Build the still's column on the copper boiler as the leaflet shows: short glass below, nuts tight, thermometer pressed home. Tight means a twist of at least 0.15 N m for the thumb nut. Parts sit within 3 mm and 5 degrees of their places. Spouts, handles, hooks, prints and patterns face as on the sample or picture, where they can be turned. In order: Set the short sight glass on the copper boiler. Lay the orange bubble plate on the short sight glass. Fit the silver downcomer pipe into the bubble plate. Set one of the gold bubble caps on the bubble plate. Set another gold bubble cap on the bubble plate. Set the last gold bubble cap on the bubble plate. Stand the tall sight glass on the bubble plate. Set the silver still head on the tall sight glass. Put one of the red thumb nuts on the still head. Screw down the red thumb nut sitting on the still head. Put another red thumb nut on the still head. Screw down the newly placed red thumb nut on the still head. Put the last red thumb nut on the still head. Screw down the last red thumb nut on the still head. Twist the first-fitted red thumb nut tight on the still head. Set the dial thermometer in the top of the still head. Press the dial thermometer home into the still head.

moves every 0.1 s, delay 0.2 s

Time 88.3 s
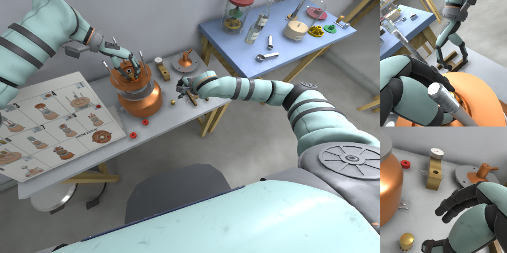C567 R495617343457590496491500600035t512516604i520563605m505563605e590576308 L451591339512596477406503466015t513474604i520446605m505447605e398555276 E484556

L500499499
hold
Lm500507497
hold
Lt501491498i500504499m500505498
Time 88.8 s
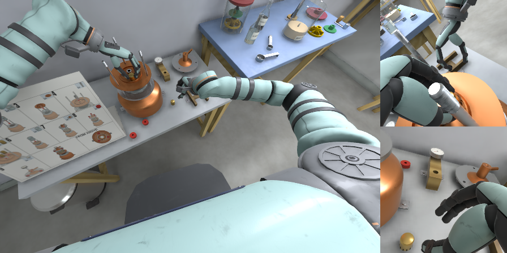C567 R495617343457590496491500600035t512516604i520563605m505563605e589576308 L451590339512596477406503466014t512474604i519447605m505447605e398555276 E484556

Lt500497500i500501500m500501500
Lt500501500i500499500m500499500
Lt500501500i500498500m500498500
Lt500502500i500498500m500498500
Lt500502500i500498500m500497500
Lt500506500i500495500m500495500
Li500496500
hold
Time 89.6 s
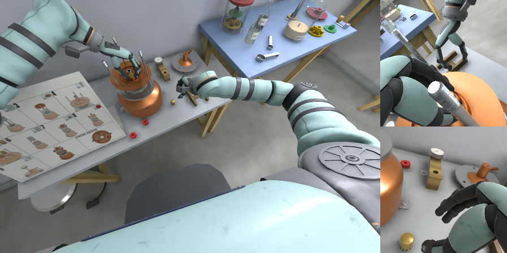C567 R495617343457590496491500600035t512516604i520563605m505563605e590576308 L451591339512596476406503466020t512476605i520444605m505444605e398555276 E484556

Lt501502500
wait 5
L500498498
hold
hold
R497505498 L500491499
R493513498 L500483499
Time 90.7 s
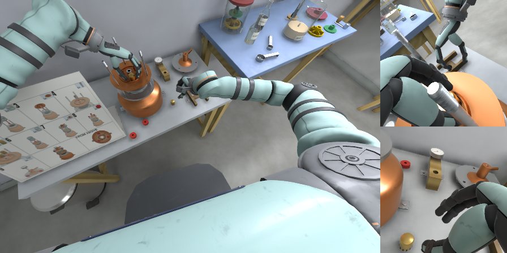C567 R495617342457590496491500600035t512516604i520563605m505563605e590576308 L451591339512596476406503466029t513482605i520440605m505440605e398555275 E484556

R490519498 L496478500499496499500
R488524498 L490475502499491498500
R488523498 L481473504498485496500
R489520498 L473473504497480495500
R492515498 L470475501497477495500
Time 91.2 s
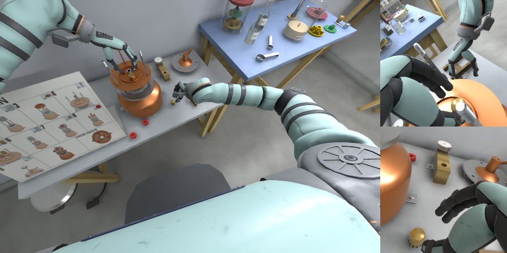C567 R490626342457590496491500600035t512516604i520563605m505563605e585582306 L449582340515596477409504460029t513482605i520440605m505440605e396551275 E484556

R495510498t500503500i500497500m500497500 L469477497496476495500
R498504499t500508500i500492500m500492500 L470479494496476495500
Rt500512500i500488500m500488500 L471481491497477495500
Rt500511500i500488500m500489500 L473483488497477494500
Rt500501500i500499500m500499500 L474485486496476494500
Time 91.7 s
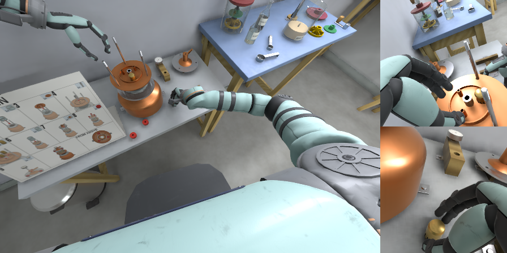C567 R487634342457590496491500600029t512519604i520560605m505560605e581587305 L434569340533592481435508425029t513482605i520440605m505440605e384545263 E484556

Rt501505498i500499499m500499498 L475486485496476495500
R500499499t501511496i499497498m500497497 L476487484496477495500e485484465
Rt501512496i499495498m500495497 L477487483496477495500
Rt501511497i499493498m500493498 L478487483496477495500
L478488484497478495500
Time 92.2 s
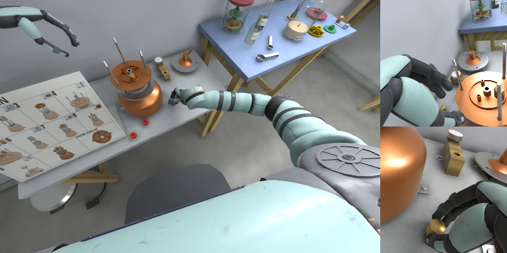C567 R487634342457590496491500600016t513525604i520554605m505554605e581587305 L419561334549587494476507403029t513482605i520440605m505440605e373538244 E484556

L478488485497479495500
Rt501511497 L483490488497484496500
L489493492498490498500
L494496496499495500500
hold
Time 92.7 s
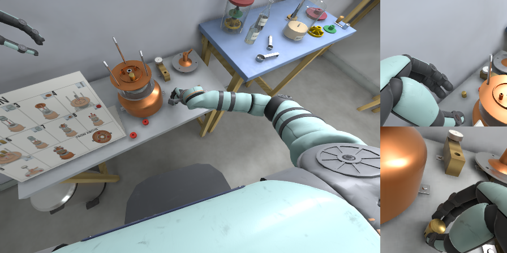C567 R486634342457590496491500600015t513526604i520552605m506553605e581587305 L408555326556582510516501401029t513482605i520440605m505440605e370529227 E484556

L501498499
hold
hold
hold
hold
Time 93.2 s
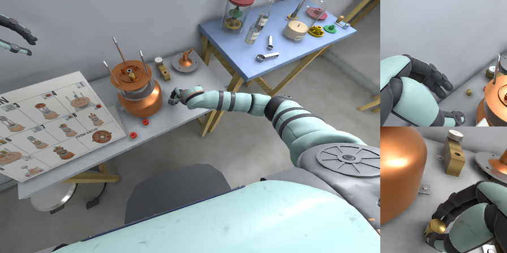C567 R486634342457590496491500600015t513525604i520552605m506553605e581587305 L406555325556582511520500402029t513482605i520440605m505440605e370528225 E484556

R502498500 L502498500
hold
hold
hold
Lt500502500i500497500m501499500
Lt500513502i500484500m501491501
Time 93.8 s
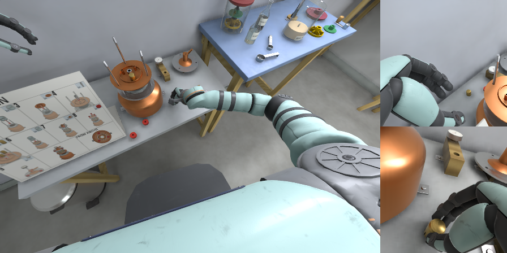C567 R487634342457590496491500600015t513525604i520552605m506553605e581587305 L406555326556582511520500402029t513482605i520440605m505440605e370528225 E484556

Lt500530498i500467495m500477499
Lt499539490i498459488m499463493
Lt499536484i498466485m498461487
hold
Lt501511492m499485491
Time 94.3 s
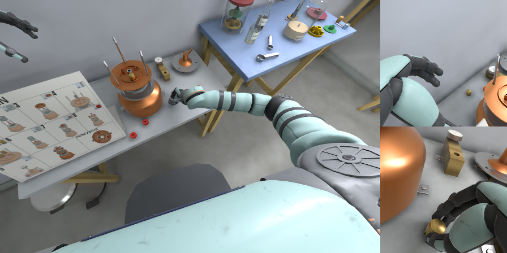C567 R487634342457590496491500600015t513525604i520552605m506553605e581587305 L406555326556582511520500402081t512514601i519403598m505411602e370528225 E484556

Lt501505496
Lt501502497
R501494499e500496503 Lt500498501m500501500
R500487500e500493505 Lt500496502i500502501m500503501
R498477504e498489508 Lt500498502i500502502m500502502
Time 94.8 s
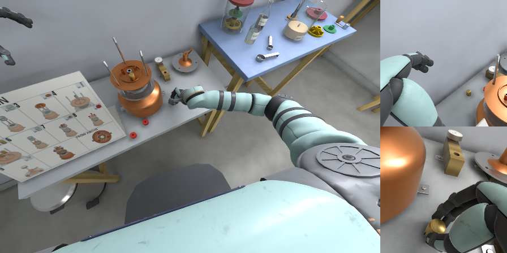C567 R487634342457590496491500600015t513525604i520552605m506553605e581587305 L406555326556582511520500402081t513531590i518390590m504390591e370528225 E484556

R494468511e494484512 Lt500497503i500505504m500504504
R489460519e488479517 Lm500504504
R485454525e483475520 Lt500498502i500504503
R482450527e478473520 Lt500498502
R479449527e475471518 Lt500500499m500501501
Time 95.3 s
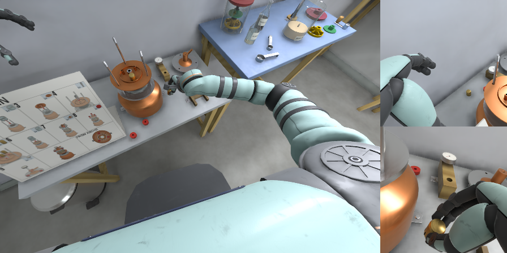C567 R483618349457590496492500600015t513525604i520552605m506553605e578579311 L406555326556582511520500402081t513526594i518395594m504395596e370528226 E484556

R477449525501500501500e472471516 Lt500501499
R476448522 Lt500500499i500501501
R472450514 Lt500495503i500504502m500503501
R467452505 Lt500500501i500500501m500500499
R462463490 Li500501501m500501500
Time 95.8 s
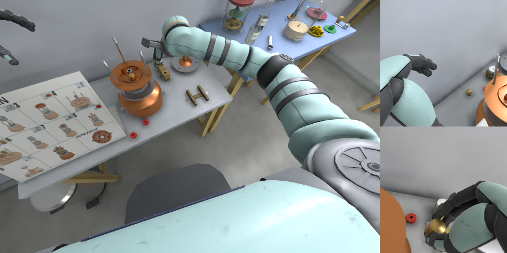C567 R470590363456590496491500600015t513525604i520552605m506553605e565564320 L406555325556582511520500402081t513526594i518397595m504396597e370528225 E484556

R458478473 Lt500497502i500503502m500501501
R461493464 Lt500500499i500499499m500499500
R469505464 Lt500500499
R479511471
R488511481
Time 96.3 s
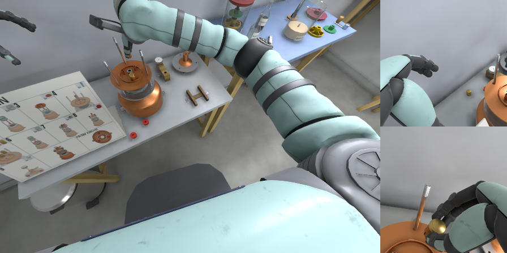C567 R448578352456590497491500600015t513525604i520552605m506553605e545555322 L406555325556582511520500402081t513524595i518399597m504397597e370528225 E484556

R495507490
R499503495
hold
hold
hold
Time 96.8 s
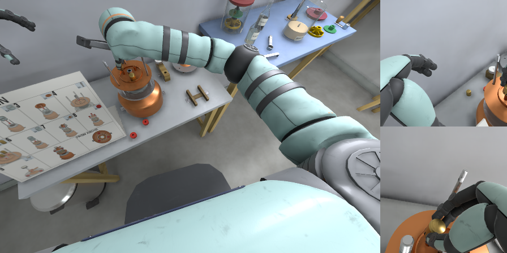C567 R443583345456590497491500600015t513525604i520552605m506553605e538558320 L406555325556582511520500402081t513524594i518397595m504396597e370528225 E484556

hold
R501498500500501500500
R501500499500504497500
R501502499500506494500e487492498
R500502498501506493500
R500501498501506493500
R501502499500504496500
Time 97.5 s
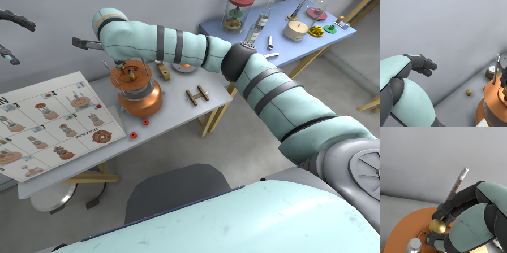C567 R443584345461592499498500600015t513525604i520552605m506553605e536556319 L406555325556582511520500402081t513524594i518397595m504396597e370528225 E484556

R502503500
R502504499
R502504499
R501504499
R501504499
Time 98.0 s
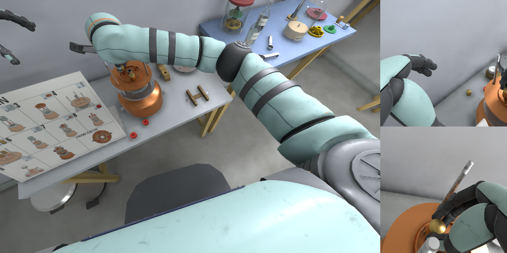C567 R443587345466594501502500600014t513525604i520552605m506553605e532555318 L406555326556582511520500402081t513524594i518397595m504396597e370528225 E484556

R501504499
R502504499
R502503499
hold
hold
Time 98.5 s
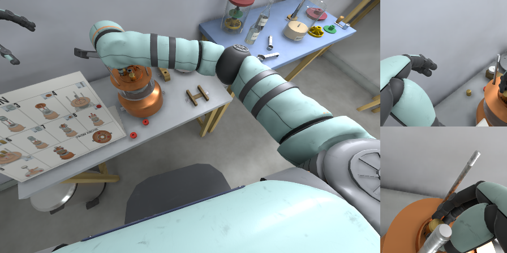C567 R443590345466594501502499600014t513525604i520552605m506552605e532557318 L406555326556582511520500402081t513524594i518397595m504396597e370528225 E484556

hold
Rt501507498i499497499m499497499
Rt500501500i500499500m500499500
Rt500499500i500501500m500501500
Rt500499500i500502500m501502500
Rt500498500i500502500m500502500
Rt500498500i500503500m500503500
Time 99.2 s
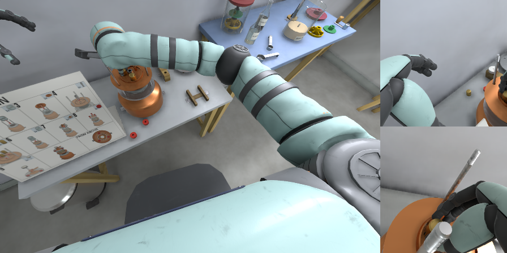C567 R443590345466594501502499600017t513524604i520553605m506553605e532558318 L406555326556582511520500402081t513524594i518397595m504396597e370528226 E484556

Rt500495500i500505500m500506500
Rt500496500i500505500m500505500
hold
hold
hold
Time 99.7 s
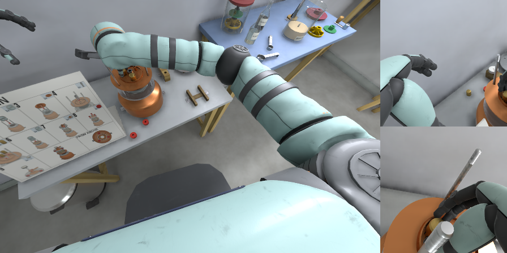C567 R443591345466594501502499600028t513519604i520560605m506560605e532558318 L406555326556582511520500402081t513524594i518397595m504396597e370528225 E484556

hold
R501490499
R502481500
R506477506500499500500
R513476514500498501500t500497500i500503500m500503500
R525476524499496503500
R536478533499495504500
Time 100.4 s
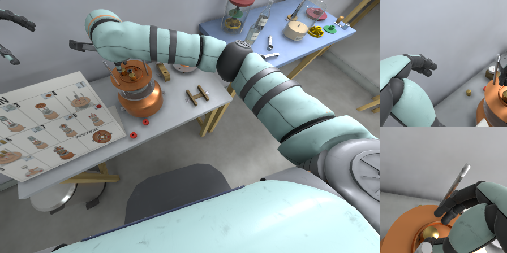C567 R444584346466594501502499600029t513519604i520560605m506560605e533555319 L406555326556582511520500402081t513524594i518397595m504396597e370528225 E484556

R545480535499494504500
R551483532499493504500
R556487527499492504500
R559491522499492505500
R562494516499492505500
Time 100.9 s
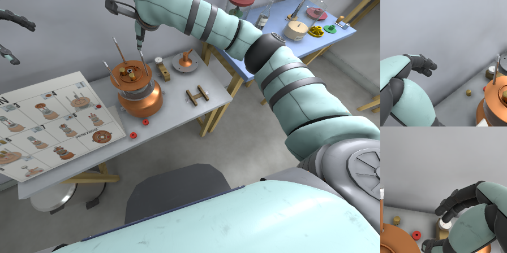C567 R464574363460592496491501600034t512516604i520563605m506563605e554553323 L406555325556582511520500402081t513524594i518397595m504396597e370528225 E484556

R563498510499491505500
R563501506498491505500
R564504503498492504500
R564505501498492504500
R563505500498492505500
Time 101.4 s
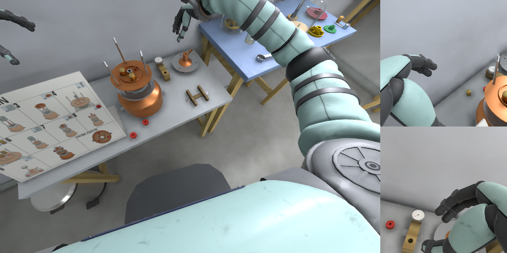C567 R497572371453587487475501597034t512516604i520563605m506563605e585556317 L406555325556582511520500402081t513524594i518397595m504396597e370528225 E484556

R563505500499492504500
R563505501499493504500
R563504502498493504500
R562503503498493504500
R556502504498494503500
